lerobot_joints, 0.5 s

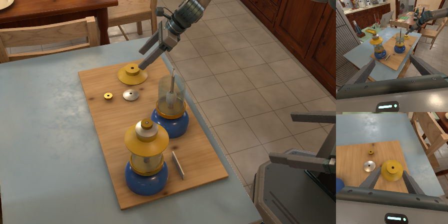R joints 62 75 -70 109 -135 70 71, 642 -567 99, 54 -31 -79, -50 -87 0, 79. L joints 51 31 -24 119 -102 81 1, 612 68 302, 35 -79 -51, -89 -44 7, 128. Torso joints 717. Camera 1146 358 929, -39 -57 -73, -85 52 5
{"right_j1.pos": 62.2, "right_j2.pos": 74.7, "right_j3.pos": -70.1, "right_j4.pos": 109.1, "right_j5.pos": -135.2, "right_j6.pos": 70.3, "right_j7.pos": 71.2, "right_grip.pos": 62, "left_j1.pos": 51.2, "left_j2.pos": 31.1, "left_j3.pos": -23.6, "left_j4.pos": 119.2, "left_j5.pos": -101.6, "left_j6.pos": 81.1, "left_j7.pos": 0.7, "left_grip.pos": 100, "t1.pos": 716.7}

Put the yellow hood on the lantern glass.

{"right_j1.pos": 61.8, "right_j2.pos": 74.0, "right_j3.pos": -71.4, "right_j4.pos": 105.9, "right_j5.pos": -135.9, "right_j6.pos": 67.5, "right_j7.pos": 70.6, "right_grip.pos": 62, "left_j1.pos": 51.3, "left_j2.pos": 31.1, "left_j3.pos": -23.5, "left_j4.pos": 119.1, "left_j5.pos": -101.5, "left_j6.pos": 81.1, "left_j7.pos": 0.7, "left_grip.pos": 100, "t1.pos": 716.5}
